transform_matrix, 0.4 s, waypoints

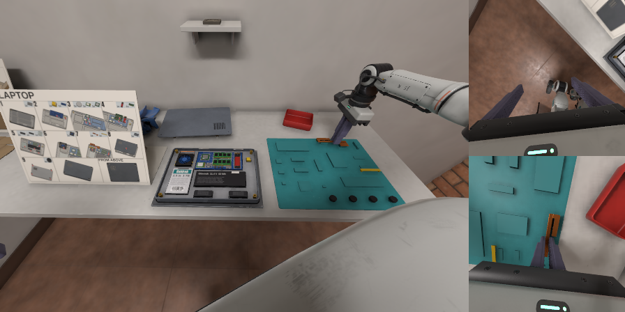R 436 -629 828, 0 0 -100, 91 -42 0, 10. L 320 340 997, 0 0 -100, 42 -91 0, 128. Base. Head -24 47. Camera 143 -33 1275, 62 -28 -73, -41 -91 0
right matrix: 0.418 0.908 0.002 0.436 0.908 -0.418 -0.005 -0.629 -0.004 0.003 -1.000 0.828; gripper: 0.010
left matrix: 0.908 0.419 0.000 0.320 0.419 -0.908 0.002 0.340 0.001 -0.002 -1.000 0.997; gripper: 0.128
base: 0.000 0.000 0.000
head: -0.420 0.819

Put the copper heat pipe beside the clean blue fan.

right matrix: 0.418 0.908 0.003 0.436 0.908 -0.418 -0.004 -0.627 -0.003 0.004 -1.000 0.840; gripper: 0.006
